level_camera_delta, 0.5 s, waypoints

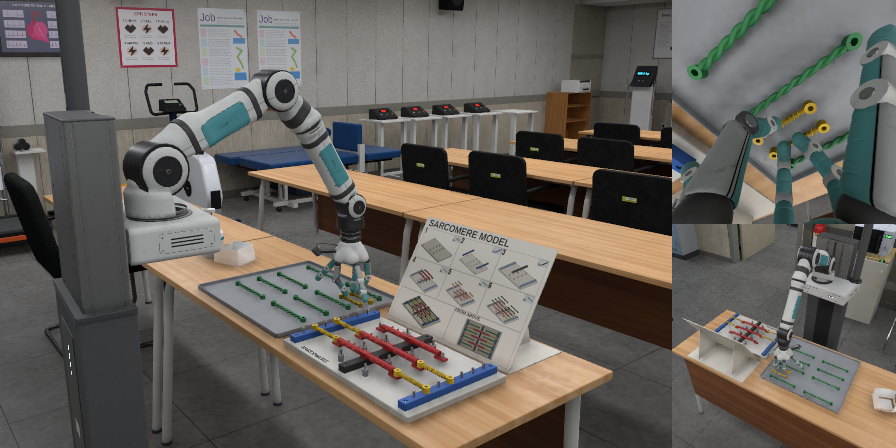R 36 643 1794, 0 100 0, 81 0 59, 20, tips 0 -18 147, 113 -37 129, 10 15 146, -11 15 146, -113 -37 129. Base. Camera 1404, 0 24 97, 100 1 0

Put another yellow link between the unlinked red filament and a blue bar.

R500522499500500500499t500501499i500500500m500500500r500499499l499500499 B500500500
